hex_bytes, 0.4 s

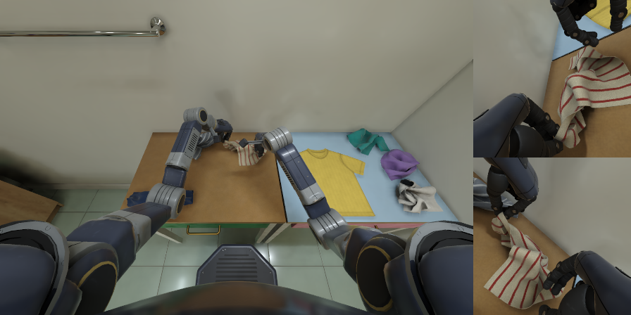R 101 568 436, 0 100 0, -9 0 100, 20, tips 15 29 124, 24 64 126, 6 65 126, -10 40 66, -21 39 60. L -61 589 526, -7 99 11, -82 0 -57, 0, tips 16 -40 125, 24 -49 125, 6 -45 124, -10 -43 56, -22 -42 51. Base. Head 0 54. Camera 1447, 0 82 58, 100 0 0

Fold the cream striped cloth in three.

9497ED8AC800800800C9B8008008008008008008008008008008008008008008008499087B17FB84C7ACFFF800800800800800800800800800800800800800800800800800800800800
